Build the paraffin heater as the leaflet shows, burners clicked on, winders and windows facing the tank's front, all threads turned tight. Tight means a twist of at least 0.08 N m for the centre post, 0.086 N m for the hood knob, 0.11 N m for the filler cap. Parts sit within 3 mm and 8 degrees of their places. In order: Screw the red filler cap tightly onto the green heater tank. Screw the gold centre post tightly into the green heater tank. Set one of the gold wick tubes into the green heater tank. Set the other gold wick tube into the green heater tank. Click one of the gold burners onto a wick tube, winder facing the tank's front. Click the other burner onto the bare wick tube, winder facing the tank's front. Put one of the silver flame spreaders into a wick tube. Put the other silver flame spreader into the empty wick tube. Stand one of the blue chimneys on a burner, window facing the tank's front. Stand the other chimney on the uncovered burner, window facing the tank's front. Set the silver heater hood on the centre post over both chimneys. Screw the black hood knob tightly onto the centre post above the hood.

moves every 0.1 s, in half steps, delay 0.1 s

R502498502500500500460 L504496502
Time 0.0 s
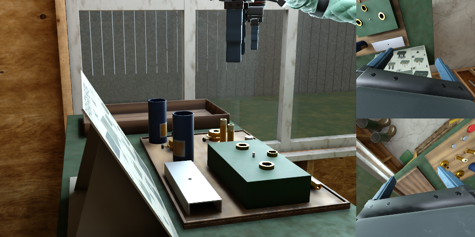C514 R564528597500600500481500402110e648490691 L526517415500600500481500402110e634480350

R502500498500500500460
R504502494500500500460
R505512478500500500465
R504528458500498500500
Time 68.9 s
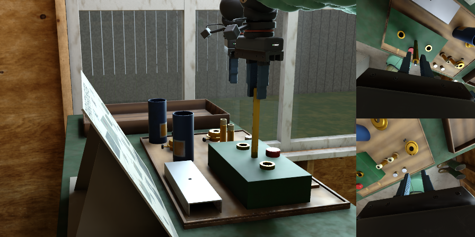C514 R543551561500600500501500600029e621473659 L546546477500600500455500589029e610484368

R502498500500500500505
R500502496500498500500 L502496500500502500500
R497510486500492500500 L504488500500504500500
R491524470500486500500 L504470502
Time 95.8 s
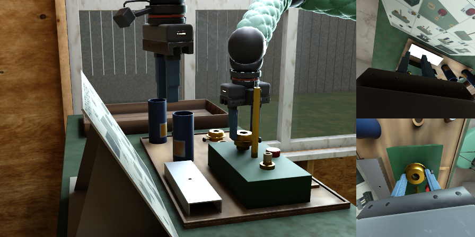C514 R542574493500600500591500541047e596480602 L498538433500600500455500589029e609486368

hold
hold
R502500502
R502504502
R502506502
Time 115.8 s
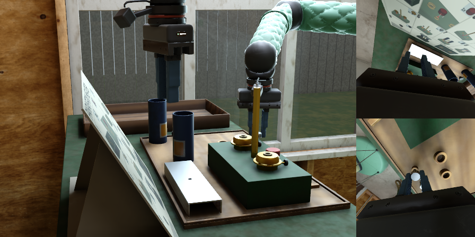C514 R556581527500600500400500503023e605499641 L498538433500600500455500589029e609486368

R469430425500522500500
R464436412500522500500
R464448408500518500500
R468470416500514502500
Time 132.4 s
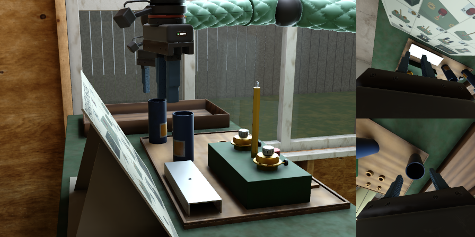C514 R486559556499600500418499558070e597496621 L498538433500600500455500589029e609486368

R502532502
R504538502
R504532502e491526474
R504524500
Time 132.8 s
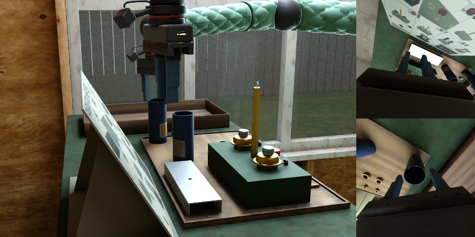C514 R485566556500600500418500558070e596500620 L498538433500600500455500589029e609486368

R502510500
hold
R504498502
R504498502500500500481
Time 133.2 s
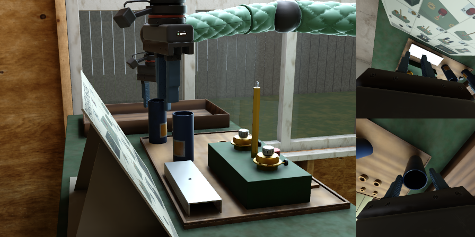C514 R486570556500600500418500558070e596501620 L498538433500600500455500589029e609486368

hold
hold
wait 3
R504492502500500500494
R504486502
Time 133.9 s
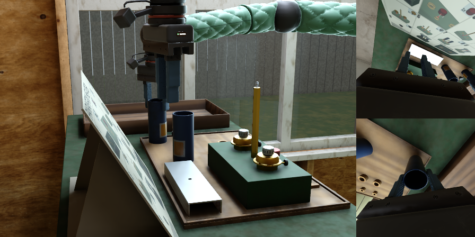C514 R485570556500600500418500558056e596501620 L498538433500600500455500589029e609486368

R504470500
R508454498
R516436493500494502500
R527424487500488502500
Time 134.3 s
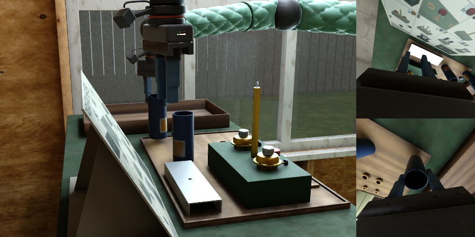C514 R486565556500600500418500558056e596498620 L498538433500600500455500589029e609486368

R543418476500482500500
R556416465500478498500
R562420457500474498500
R566428451500472500500
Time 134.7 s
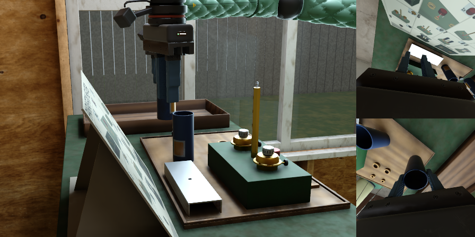C514 R494548550500600500412500547056e599489624 L498538433500600500455500589029e609486368

R569442437500472500500
R569454427500474498500
R570466417500472498500
R568470413498474500500e490488459
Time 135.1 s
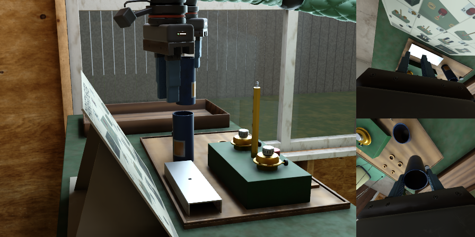C514 R509535537500600501404500527056e601481625 L498538433500600500455500589029e609486368

R570472413498474500500
R570474415500474500500
R568482415500474500500
R566490417500472500500
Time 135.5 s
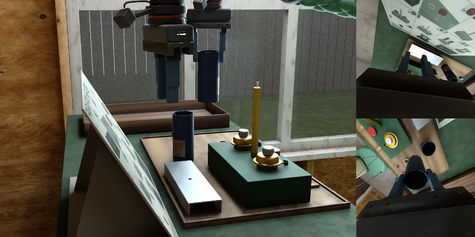C514 R523530517500600501400500507056e600477619 L498538433500600500455500589029e609486368

R561510425500472498500
R557530431500472498500
R547542446498474500500
R534542463498480500500
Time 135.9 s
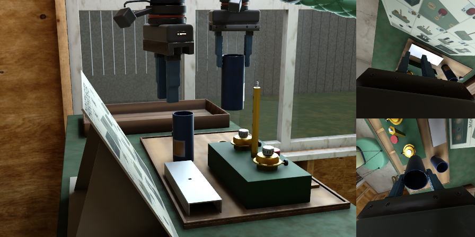C514 R537533500500600501401500485056e598477611 L498538433500600500455500589029e609486368

R523532479500488500500
R515518489500492500500
R508506496
hold
